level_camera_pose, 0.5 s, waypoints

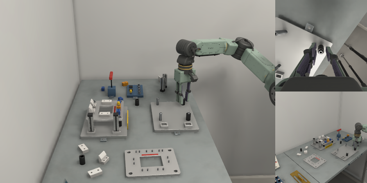R 211 623 1328, 0 100 0, 89 0 45, 29. Base. Camera 669, 0 40 92, 100 1 0
R553656582500600500589500545029 B500500500

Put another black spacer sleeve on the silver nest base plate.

R549643583500600500589500545036
